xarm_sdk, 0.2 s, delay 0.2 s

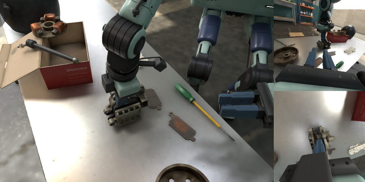R 453 -309 75, -12 -10 -99, -75 -64 16, 0. L 447 -55 136, 15 -97 -18, -99 -15 0, 26. Camera 810 -172 529, -65 -17 -74, -27 96 1
right.set_servo_cartesian([452.9, -309.2, 75.1, 170.8, -0.1, -49.4])
right.set_gripper_position(0)
left.set_servo_cartesian([447.3, -54.9, 136.4, -179.5, -79.9, -81.8])
left.set_gripper_position(234)

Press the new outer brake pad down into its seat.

right.set_servo_cartesian([452.3, -309.5, 64.9, 170.9, -0.1, -49.4])
left.set_servo_cartesian([447.3, -54.8, 136.5, -179.5, -79.9, -81.8])
